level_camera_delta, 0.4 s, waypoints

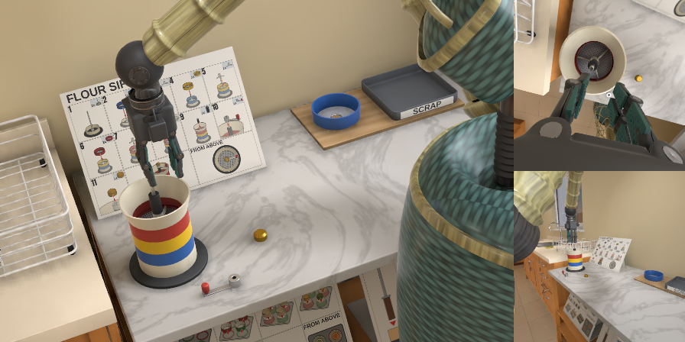R -289 949 1355, 0 100 0, 93 0 38, 42. Camera 1208, -6 58 81, 99 11 0

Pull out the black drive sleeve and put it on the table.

R469507520500500500500
